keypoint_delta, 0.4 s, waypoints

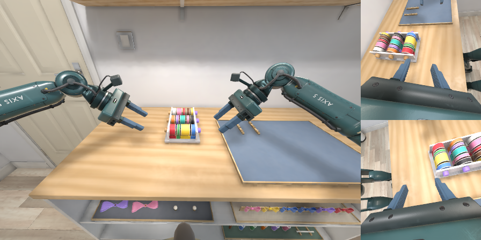R 143 244 357, -64 77 2, 3 -1 100, 70. L -140 239 363, 71 68 20, -3 31 -95, 53. Base. Head 1 33. Camera 1191, 0 55 84, 100 0 0

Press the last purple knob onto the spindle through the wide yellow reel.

R500497498501500498500501498 L500497499499505482501495515 B500500500
